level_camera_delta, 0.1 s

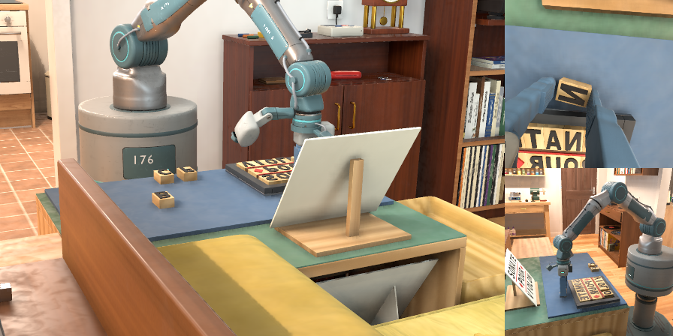R 127 483 1529, 1 100 0, -97 1 -24, 55. Base. Camera 515, 1 28 96, 100 -2 0

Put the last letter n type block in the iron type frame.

R500501500501499500486 B500500500
